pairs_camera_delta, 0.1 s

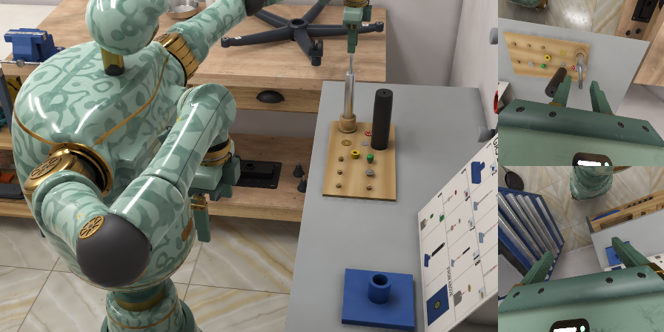R -58 80 1139, 4 80 60, 28 -58 76, 110. L 285 -333 1802, 4 80 60, 26 -59 76, 36. Base. Camera 1099, -4 -80 -60

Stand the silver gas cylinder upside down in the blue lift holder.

R: position x=+0 y=+0 z=+0 | L: position x=+1 y=+18 z=+13 rotation rx=+0.0 ry=+0.0 rz=-0.1 | base forward=+0 left=+0 turn_left=+0.0
